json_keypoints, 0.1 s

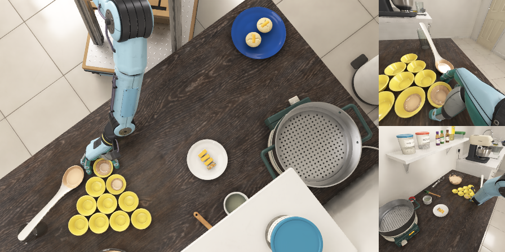R 870 72 22, 53 15 -84, 28 -96 0, 80, tips 15 -1 124, 24 95 126, 6 95 125, -10 40 66, -21 39 60. Camera 859 407 1434, -12 -4 -99, -14 99 -2
{"arm": {"points": [806.8, 53.4, 121.9, 856.4, 119.7, 21.7, 884.1, 23.3, 21.7], "thumb": [15.3, -0.5, 124.4], "index": [23.7, 95.0, 125.8], "middle": [6.1, 94.6, 125.3], "ring": [-9.8, 40.1, 66.1], "little": [-21.5, 39.1, 59.7]}}

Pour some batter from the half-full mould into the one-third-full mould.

{"arm": {"points": [806.8, 53.5, 121.9, 857.5, 115.9, 21.7, 882.9, 27.5, 21.7], "thumb": [15.3, 4.6, 124.3], "index": [23.7, 92.1, 125.8], "middle": [6.1, 89.5, 125.3], "ring": [-9.9, 40.0, 66.3], "little": [-21.3, 39.1, 59.9]}}
